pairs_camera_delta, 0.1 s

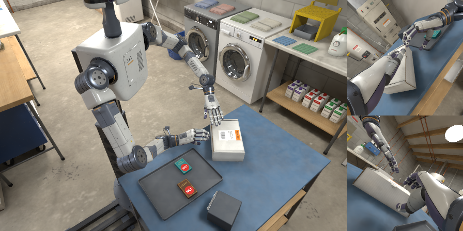R 158 129 1281, 85 34 41, 52 -66 -54, 65, tips 15 8 124, 21 85 125, 5 93 124, -13 85 122, -27 88 109. L 208 14 1381, 4 84 54, -18 -53 83, 29, tips 56 -104 74, 27 -143 97, 4 -153 102, -17 -141 103, -40 -123 85. Base. Camera 1860, -5 -73 -68

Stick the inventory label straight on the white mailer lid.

R: position x=-16 y=-19 z=-38 rotation rx=+0.1 ry=-0.7 rz=+3.5 grip=-3 thumb thumb_x=+0 thumb_y=+0 thumb_z=+0 index index_x=+0 index_y=+0 index_z=+0 middle middle_x=+0 middle_y=-6 middle_z=+1 ring ring_x=+0 ring_y=+0 ring_z=+0 little little_x=+0 little_y=+0 little_z=+0 | L: position x=+4 y=-43 z=+5 rotation rx=-0.4 ry=-1.9 rz=-2.1 grip=-1 thumb thumb_x=+0 thumb_y=+0 thumb_z=+0 index index_x=+0 index_y=-1 index_z=-1 middle middle_x=+0 middle_y=+0 middle_z=+1 ring ring_x=+0 ring_y=-4 ring_z=-6 little little_x=+0 little_y=+0 little_z=+1
